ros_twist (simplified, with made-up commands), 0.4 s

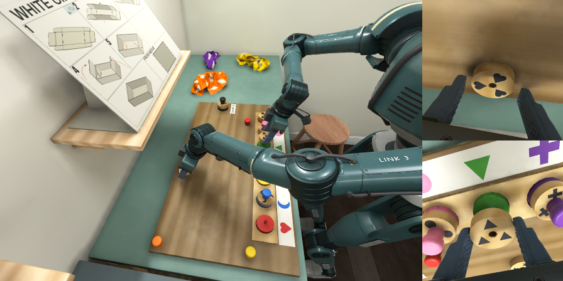R 396 -82 80, 28 0 -96, 2 100 1, 50. L 681 76 47, 41 -7 -91, 17 99 -1, 64. Base. Camera 482 496 658, 15 -67 -73, -99 -16 -6

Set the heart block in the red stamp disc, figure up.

right_twist: {linear: {x: 0.001, y: 0.001, z: -0.040}, angular: {x: 0.00, y: 0.00, z: 0.00}}
right_gripper: {position: 0.041}
left_twist: {linear: {x: 0.000, y: 0.001, z: -0.021}, angular: {x: 0.00, y: 0.00, z: 0.00}}
left_gripper: {position: 0.024}
cmd_vel: {linear: {x: 0.000, y: 0.000}, angular: {z: 0.000}}
